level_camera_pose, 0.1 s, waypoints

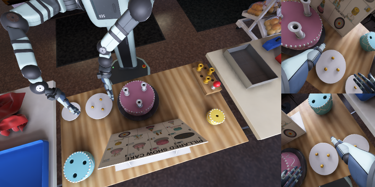R -368 668 248, 88 43 21, -28 81 -52, 23, tips 46 87 63, 22 120 81, 4 126 89, -15 122 82. L -268 668 293, -74 46 -50, -62 -75 23, 24, tips 46 -87 63, 22 -121 81, 4 -127 88, -15 -122 82. Base. Camera 799, -5 91 40, 100 5 0
R408667312588543521472581448023t500500500i500500500m500500500r500500500 L433667323426546450438425523024t500500500i500500500m500500500r500500500 B500500500

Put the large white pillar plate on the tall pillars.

R408667312588543520472581448023m500503496r500499501 L433668324428545447440422516025m500498497 B500500499
